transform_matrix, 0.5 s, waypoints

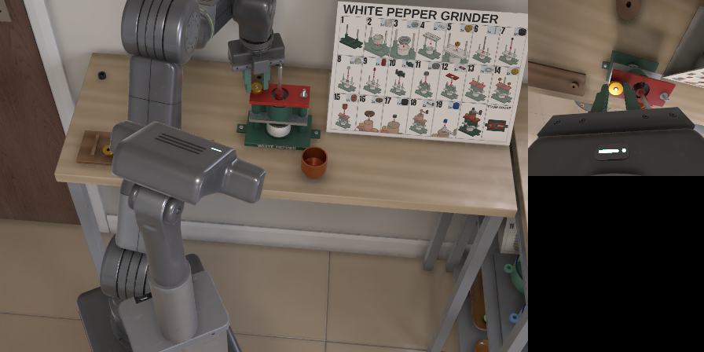R 421 -376 155, 0 0 -100, -17 -98 0, 27. Base. Camera -630 86 1372, 54 -25 -80, -41 -91 1
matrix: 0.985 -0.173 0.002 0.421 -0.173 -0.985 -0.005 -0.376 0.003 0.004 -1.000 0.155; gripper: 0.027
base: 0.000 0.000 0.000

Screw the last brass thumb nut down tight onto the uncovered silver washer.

matrix: 0.984 -0.181 0.001 0.421 -0.181 -0.984 -0.003 -0.375 0.002 0.003 -1.000 0.154; gripper: 0.037
